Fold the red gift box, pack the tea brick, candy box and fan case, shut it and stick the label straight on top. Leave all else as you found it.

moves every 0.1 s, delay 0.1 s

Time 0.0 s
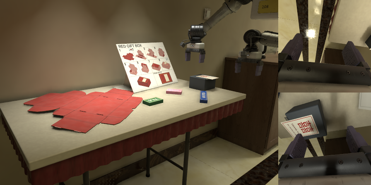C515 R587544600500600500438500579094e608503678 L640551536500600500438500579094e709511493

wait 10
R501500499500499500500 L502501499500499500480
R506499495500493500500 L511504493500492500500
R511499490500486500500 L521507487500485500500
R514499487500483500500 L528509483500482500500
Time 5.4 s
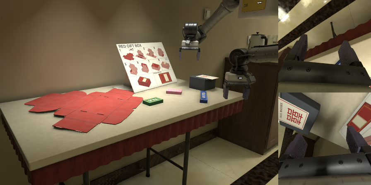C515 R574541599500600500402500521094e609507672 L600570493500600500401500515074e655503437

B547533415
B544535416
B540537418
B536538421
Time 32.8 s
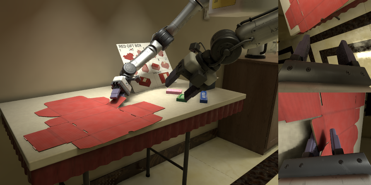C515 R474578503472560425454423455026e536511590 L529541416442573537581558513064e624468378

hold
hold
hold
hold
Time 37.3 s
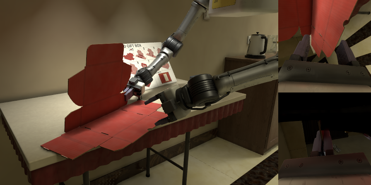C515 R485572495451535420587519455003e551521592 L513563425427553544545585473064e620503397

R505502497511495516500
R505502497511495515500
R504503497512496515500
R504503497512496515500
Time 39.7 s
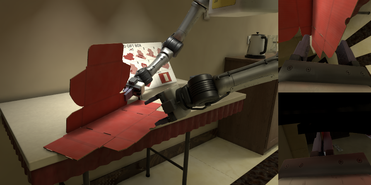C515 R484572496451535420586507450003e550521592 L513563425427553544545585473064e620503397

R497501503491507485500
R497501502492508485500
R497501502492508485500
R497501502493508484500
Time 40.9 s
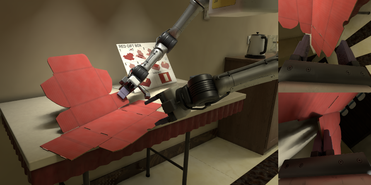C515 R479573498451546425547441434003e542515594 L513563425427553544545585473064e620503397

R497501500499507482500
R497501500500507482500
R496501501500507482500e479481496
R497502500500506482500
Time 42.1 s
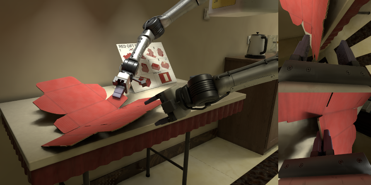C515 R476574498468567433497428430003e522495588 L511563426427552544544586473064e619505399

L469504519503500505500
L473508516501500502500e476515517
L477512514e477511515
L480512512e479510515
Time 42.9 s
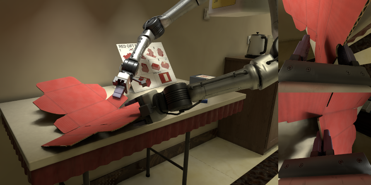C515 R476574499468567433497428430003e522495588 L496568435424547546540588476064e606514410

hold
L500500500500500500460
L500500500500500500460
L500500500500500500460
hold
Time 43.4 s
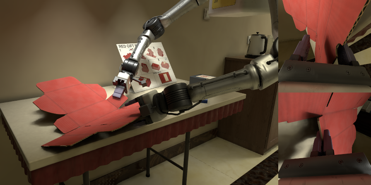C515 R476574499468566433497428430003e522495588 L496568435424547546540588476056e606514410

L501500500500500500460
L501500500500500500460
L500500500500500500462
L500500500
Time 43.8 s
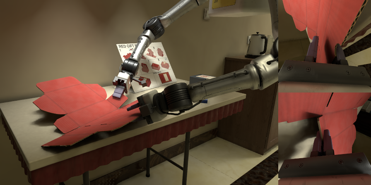C515 R476574499468566433497428430003e522495588 L496568435424547546540588476020e606514410

hold
hold
hold
hold
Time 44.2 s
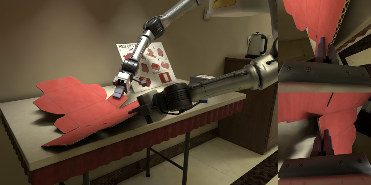C515 R476574499468566433497428430003e522495588 L496568435424546546540589476003e606514410

hold
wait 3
L501502499
hold
hold
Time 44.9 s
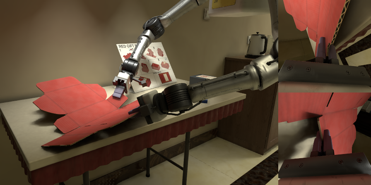C515 R476574499468567433497428430003e522495588 L496568435424546546539589476003e606514410

hold
R501501500500500500524
hold
hold
hold
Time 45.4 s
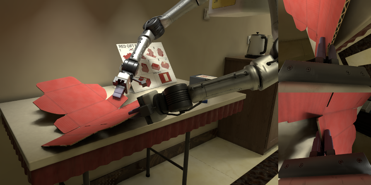C515 R476574499468566432497428431009e522495588 L496568435424546546539589476003e606515410

R500499499
hold
R502494505
R507486514
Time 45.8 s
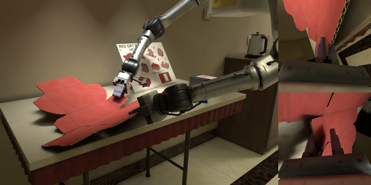C515 R476573499468566433498428430027e522495590 L496568435424546546539589476003e606515410

R511479523 L501501500
R512476525
R509481518
R504491508
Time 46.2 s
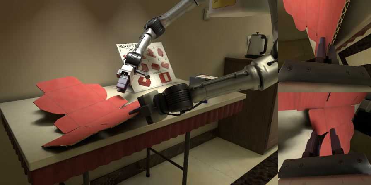C515 R480565508467567433497428430027e524495602 L496568435424546546539589476003e606514410

hold
hold
hold
R501500503497505495474 L500501500499500498500
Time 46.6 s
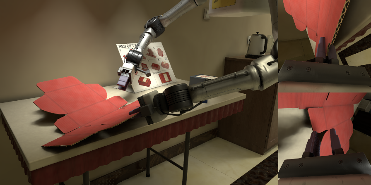C515 R481564509468566433497428430027e524494606 L496568435424546546539589476003e606515410

R502500505495510490500 L500503500497500496500
R502500507494513488500 L500505500496500493500
R501500506493513488500 L500507500494500490500
R501500506493513488500 L500508500493500488500
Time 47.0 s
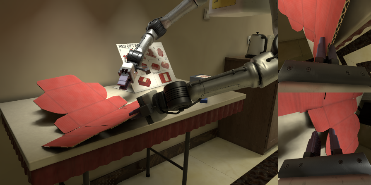C515 R481564511467566433475425439014e528497609 L496570435428554543547584472003e603510405

R501499506493512488500 L500509499492501487500
R502499507493512488500 L500509499493501488500
R502499507494512488500 L500509500493500489500
R502500506494513488500 L500508500494500490500
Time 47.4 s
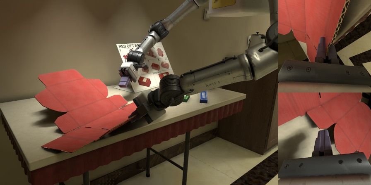C515 R482563514466565432451426453000e532501612 L496573435438569538559573465003e597506402

R502499504493513488500 L499507501494500490500
R503499504493512488500 L499507501494500490500
R504498504493512488500 L499507502494500490500
R505498504493513488500 L500506503494501490500
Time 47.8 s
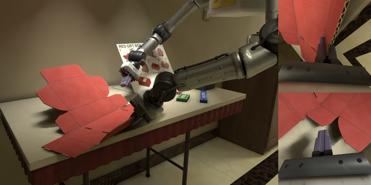C515 R483563515466565432431433471000e537505614 L496576435448579532568561459003e593505403

R507498502493513489500 L501503503494501490500
R507498502494512489500 L502501503494502490500
R508497501493512489500 L502500504493502489500
R507497501493513488500 L501499504493502489500
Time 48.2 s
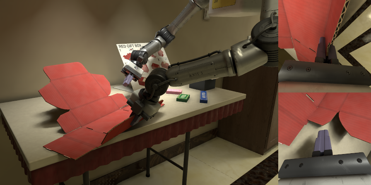C515 R486561516464564432417444492000e543510615 L496576436460588525575547454003e588505405

R508497501493513488500 L501499504493502489500
R508497500493512489500 L501500504493502489500
R508497500493512489500 L501500504493501489500
R507497500493513489500 L501500504493501489500
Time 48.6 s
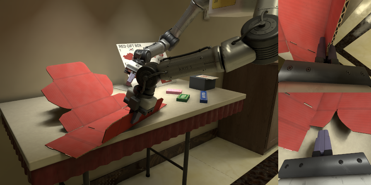C515 R489560516462564433410458510000e548514615 L496576437472594518579533449003e583504406

R508497500493513488500 L501500504493502490500
R508498501493512488500 L501500504493502490500
R507498501492512489500 L501500504493501489500
R507499501492513489500 L500500504493502489500
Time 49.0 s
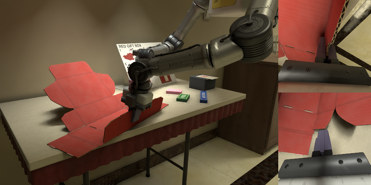C515 R492559517461563433408476531000e555518614 L497575439486599509583517446003e577503409

R507500500493513489500 L501500504493502490500
R507501501493512489500 L502500504493501490500
R506502501492512489500 L501501504493501490500
R505503502492512488500 L501501504493502489500
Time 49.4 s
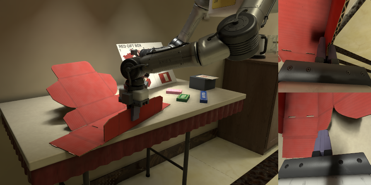C515 R495559517459562434413495549000e563523612 L497575440501600500583499444003e570502413

R506503502492512488500 L501501504493502490500
R506504501492513489500 L501501504493501490500
R505504501492513489500e521510488 L501501505493501490500
R505505502492512489500e520509488 L501501504493502489500
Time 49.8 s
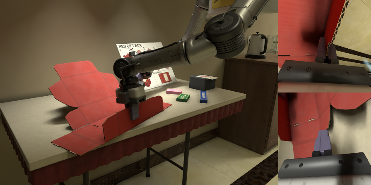C515 R497561517457562434425516564000e571527609 L497575442515598490581482444003e563502419

R505505502492512489500e519507490 L501501504492502489500
R505505502492512489500 L501501505493502490500
R505504502492512489500 L502501505493501490500
R505504501492512489500 L502502504493501490500
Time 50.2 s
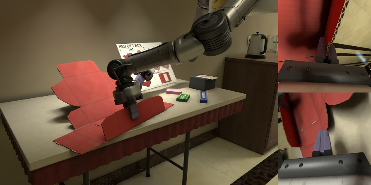C515 R499563518456561434441535573000e578530604 L497576444528594479576465445003e556501428

R505505502492512489500 L502502504493501490500
R505506502492512489500 L502501503494502492500
R505507503492513489500 L502501503496502495500
R504507502491513489500 L504501501501501501500
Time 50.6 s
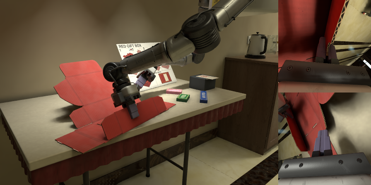C515 R501565519454561435465554576000e588533598 L498576445540587470570451448003e550500437

R503507502491512489500 L506500500505501506500
R503508502491512489500 L507499499507501509500
R502509503491512489500 L507499500507501509500
R502511504491512489500 L506499500508501509500
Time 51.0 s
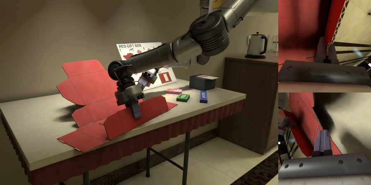C515 R502568520452560436486567573000e592533594 L500576446530592477573462444003e555501430

R501510504491512490500 L506499500508502509500
R501510504491512490500 L507499500508501509500
R501511504491512489500 L507500500508501509500
R500511504491511489500 L506500499508501509500
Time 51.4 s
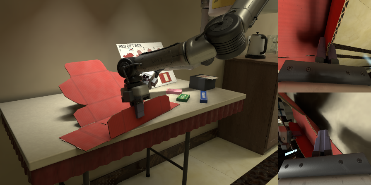C515 R502573522450559436512577562000e598534588 L503575446514598489577482439003e566503418

R499510503491511489500 L505500499508501509500
R497510503491512489500 L504500499508501509500
R497510502492511490500 L504501498507500509500
R498507501495506494500 L502501498505500505500
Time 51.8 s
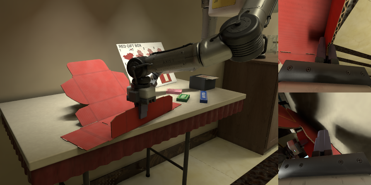C515 R502577523449559437532581549000e599534584 L504575445502600499578498437003e572503413

R498502501498502498500 L501503499
L499502501500500500500
hold
hold
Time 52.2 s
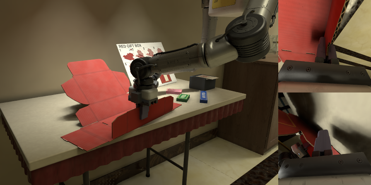C515 R501578523449558437537581546000e599534582 L505575445499600501578502437003e575503410

hold
Re494500515
Re486499531
Re480497538
Re478496536
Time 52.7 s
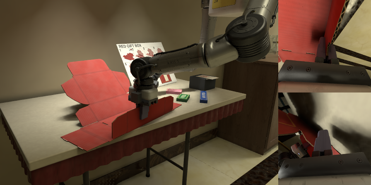C515 R501578523449559437537581546000e594534592 L505575445499600501578502437003e575503410

Re477494533 Le497498500
Re476492530
Re475491527
Re476491524
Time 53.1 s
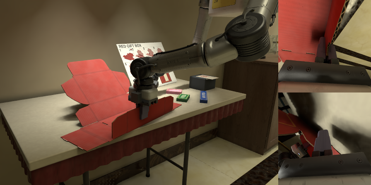C515 R501578523449559437537581546000e584531605 L505575445499600501578502437003e575502410

Re476490521
Re476489518
Re477489516
R499498491500500499500e480493504
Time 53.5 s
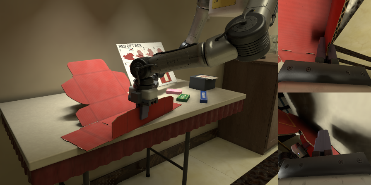C515 R501578523449558437536581546000e577528611 L505575445499600501578502437003e575502410

R497496472501500498500e485502482
R499492459502501496500e491507467
R508489458501503491500e499509466
R511488465499505487500e502507470
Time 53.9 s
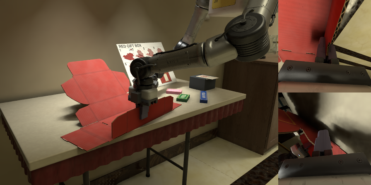C515 R501576514450561438539579547000e571527606 L505575444498600501578502437003e575503410

R507491471497507484500e500506472
R502493476497509484500e497503473
R498495479498510484500e495502471
R494498478501510485500
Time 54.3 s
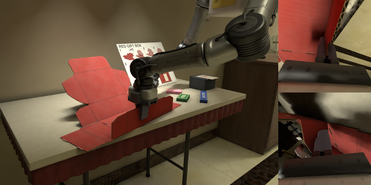C515 R503572500459570441562568538000e570530591 L505575444498600501578502437003e575503410

R489500478504511486500
R485502479506512487500
R483504482508513489500
R482507486508511490500
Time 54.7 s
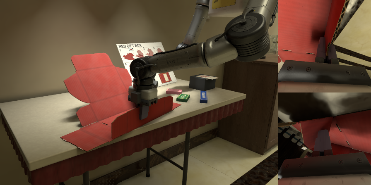C515 R499572492465579451578554531000e567529578 L505575444498600501578502437003e575503410

R480510490506508491500
R483509495504505493500
R491505498
R504496503500499501500
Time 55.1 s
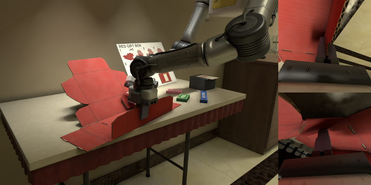C515 R491575486471588463589540524000e559524564 L505575444498600501578502438003e575503410

R518483508497496506500
R528479515495493509500e524516537
R531485520493490510500e525514545
R529493523492488511500e524510548
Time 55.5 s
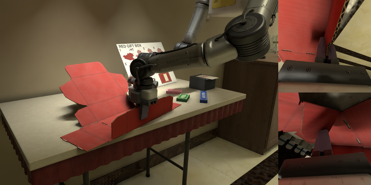C515 R497570489467584458584547527000e565528572 L505575444498600501578502437003e575503410

R530497523492487511500e523507548
R535499519495487512500e524505543
R542501512499488513500
R547503506503490514500
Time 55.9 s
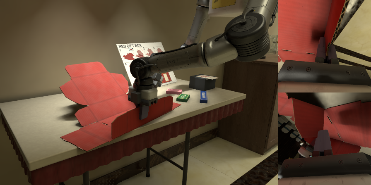C515 R513568499462573443567564537000e578532594 L505575445498600501578502437003e575503410

R550504503505491515500
R550505497505492514500e539503508
R547506489504494512500e536503498
R542506478502496509500
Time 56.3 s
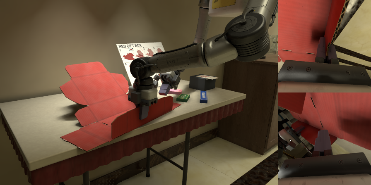C515 R533570499455568442547573549000e595533597 L505575445498600501578502437003e575503410

R536507466500498505500
R519507463499499502500
R492504469500500500500
R468502484502500498500e468501480
